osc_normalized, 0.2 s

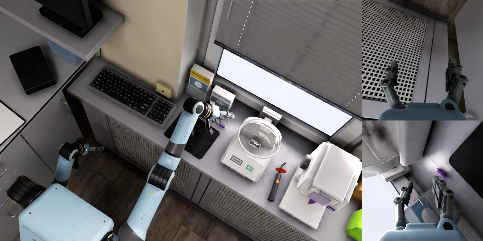R 857 -304 895, 49 -57 -66, -30 60 -74, 48. L 497 242 577, 57 0 -82, -22 97 -15, 104. Camera 89 -415 2329, 40 18 -90, 52 -85 7

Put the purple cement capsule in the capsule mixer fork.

[-0.029, 0.006, -0.025, 0.288, -0.046, -0.084, 0.09, 0.000, 0.000, 0.000, 0.000, 0.000, 0.000, -1.00]
